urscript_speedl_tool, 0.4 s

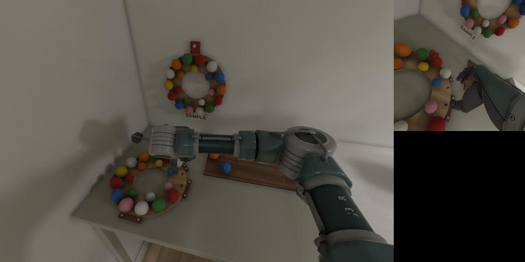R -61 462 430, 0 100 0, 33 0 95, 52, tips 15 13 124, 23 81 126, 6 80 125, -10 41 65, -21 39 58. Base. Head -7 36. Camera 558, 0 58 81, 100 0 0

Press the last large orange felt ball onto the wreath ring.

speedl(in_tool([-0.101, 0.183, -0.003, -0.01, 0.00, -0.20]), a=5)
rq_move(116)
set_thumb([0.000, 0.000, 0.000])
set_index([0.000, 0.000, 0.000])
set_middle([0.000, 0.000, 0.000])
set_ring([0.000, 0.000, 0.000])
set_little([0.000, 0.000, 0.000])
set_base([0.000, 0.000, 0.000])
set_head([0.00, 0.00])
